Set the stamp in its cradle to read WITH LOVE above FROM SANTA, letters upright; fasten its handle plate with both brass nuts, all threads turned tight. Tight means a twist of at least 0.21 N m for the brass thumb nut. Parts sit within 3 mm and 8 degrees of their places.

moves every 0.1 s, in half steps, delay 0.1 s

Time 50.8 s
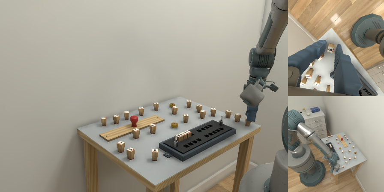C520 R610619503501600500475500403029e602484439

R500512500
R500504500
hold
hold
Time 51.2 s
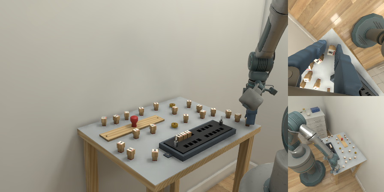C520 R610622504501600500475500403029e602486441

R502496499500500500471
hold
hold
hold
hold
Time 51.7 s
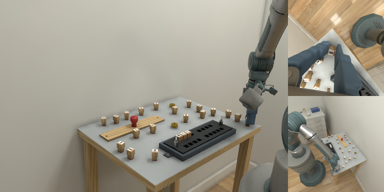C520 R610622504501600499475500403019e602486441

hold
R500484497
R499468496
R498450497
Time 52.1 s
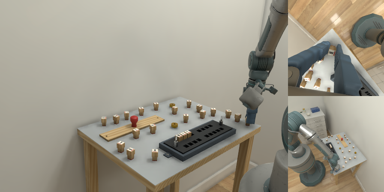C520 R610620504501600500475500403019e602486441

R494442495500498500500
R474444485500488500500
R446452470498476501500
R418464456498462501500
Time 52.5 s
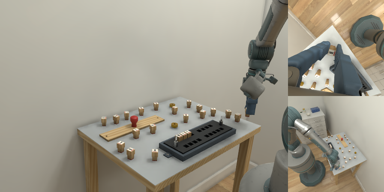C520 R606609502501600500480500402019e600481434

R402474448498454501500
R393482443498452501500
R390488442497452500500
R390494442497450500500
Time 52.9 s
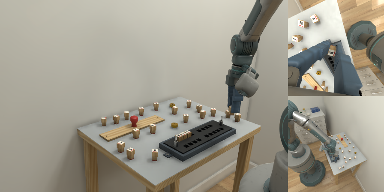C520 R586604492501600499513499401019e592475424

R390498442498450501500
R391502444497450502500
R394506444497452502500
R406512450498458501500
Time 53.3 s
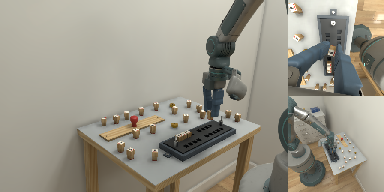C520 R563605481503600498547497412019e583473418

R422518458498466501500
R447526472498476501500
R468532484500486503500
R487530492500494503500
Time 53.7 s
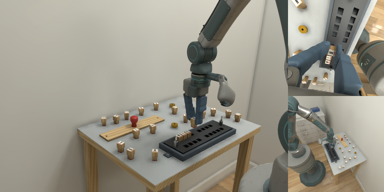C520 R549609473503600498565496424019e576474417

R496522495
R500512497
hold
hold
